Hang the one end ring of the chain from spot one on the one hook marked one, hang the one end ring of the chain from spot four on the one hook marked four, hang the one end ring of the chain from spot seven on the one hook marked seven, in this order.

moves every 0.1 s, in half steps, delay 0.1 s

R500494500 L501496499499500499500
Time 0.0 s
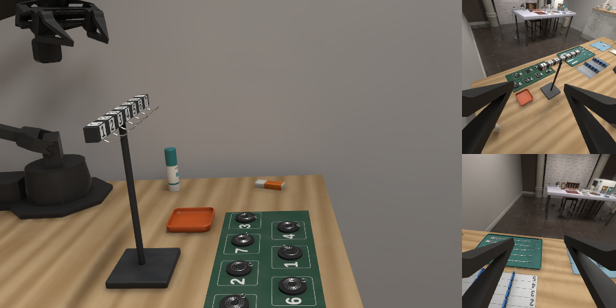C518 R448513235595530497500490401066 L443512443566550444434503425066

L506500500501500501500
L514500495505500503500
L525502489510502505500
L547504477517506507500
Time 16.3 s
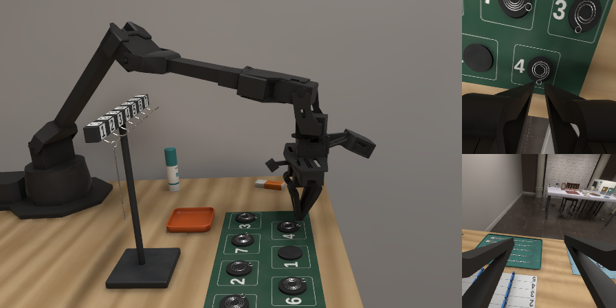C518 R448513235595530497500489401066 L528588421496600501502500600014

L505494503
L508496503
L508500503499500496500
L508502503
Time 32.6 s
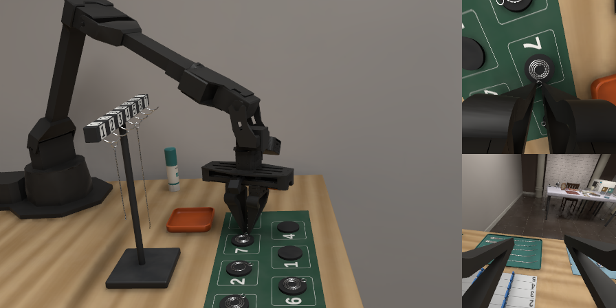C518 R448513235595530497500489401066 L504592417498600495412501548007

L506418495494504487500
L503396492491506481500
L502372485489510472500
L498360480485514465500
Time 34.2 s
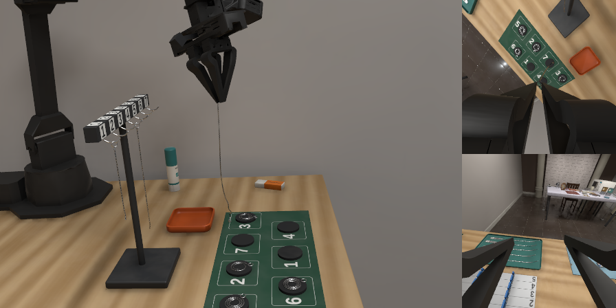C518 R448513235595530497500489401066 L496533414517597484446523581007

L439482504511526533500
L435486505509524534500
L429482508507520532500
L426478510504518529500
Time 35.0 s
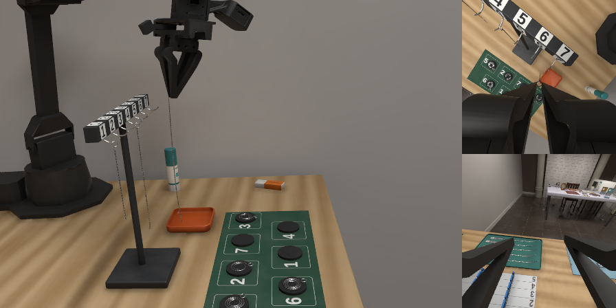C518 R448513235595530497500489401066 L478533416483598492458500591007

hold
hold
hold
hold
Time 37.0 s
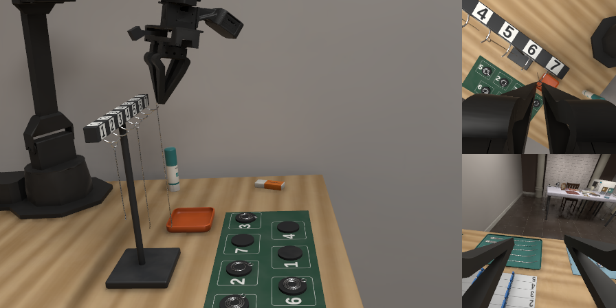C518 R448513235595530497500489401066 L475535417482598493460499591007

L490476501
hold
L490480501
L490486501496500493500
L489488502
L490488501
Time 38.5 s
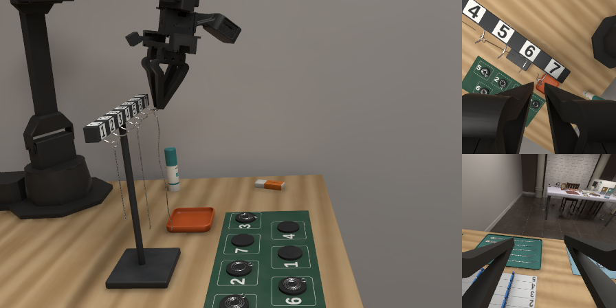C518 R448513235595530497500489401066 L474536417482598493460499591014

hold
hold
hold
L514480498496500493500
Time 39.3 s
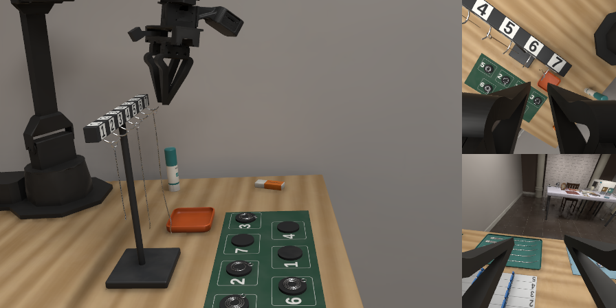C518 R448513235595530497500489401066 L478533417489599492460503592031

L577436498484496447500
L571438501484498447500
L561444502486498451500
L548450503488498460500
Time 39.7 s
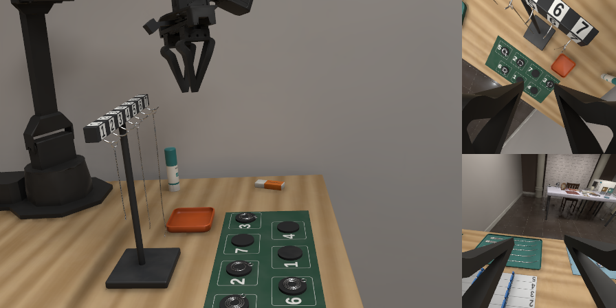C518 R448513235595530497500489401066 L489529416511598486461517590040

L535456503490498468500
L522462504491498475500
L512464505494500481500
L504466507495500486500
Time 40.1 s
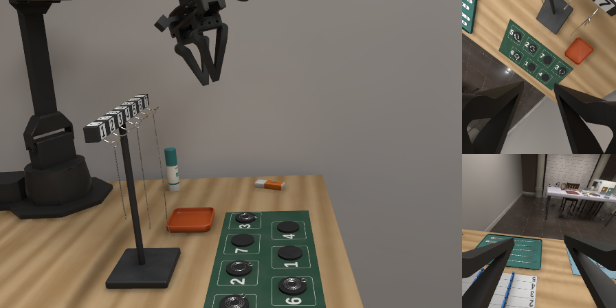C518 R448513235595530497500489401066 L496527415524596483463525589040

hold
hold
hold
hold
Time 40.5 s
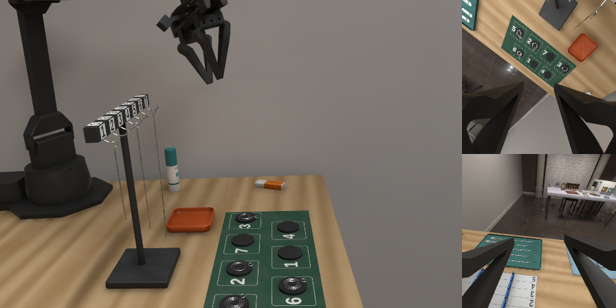C518 R448513235595530497500489401066 L496527415526595483463526589040

hold
hold
hold
hold
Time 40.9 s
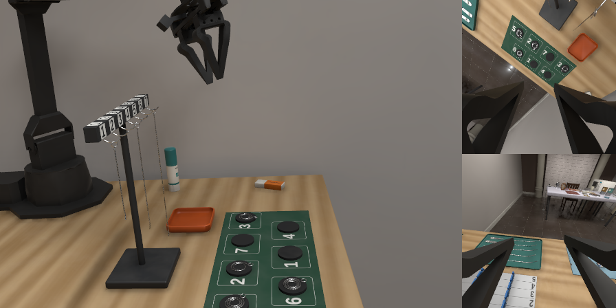C518 R448513235595530497500489401066 L496527415526595483463526589040

hold
hold
hold
hold
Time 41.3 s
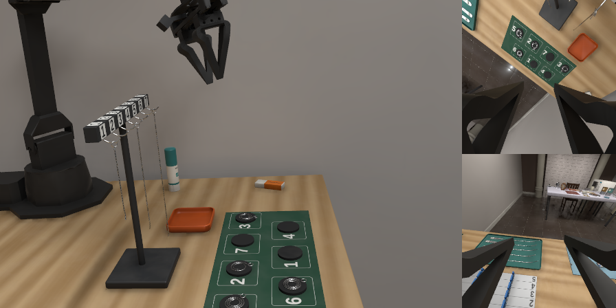C518 R448513235595530497500489401066 L496527415526595483463526589040

hold
hold
hold
hold
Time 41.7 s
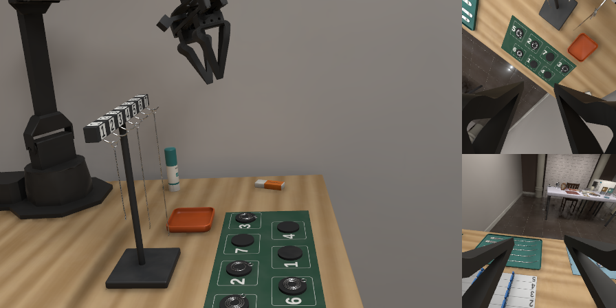C518 R448513235595530497500489401066 L496527415526595483463526589040

hold
hold
hold
hold
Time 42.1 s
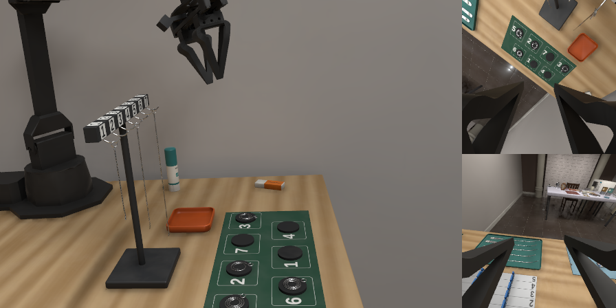C518 R448513235595530497500489401066 L496527415526595483463526589040

done
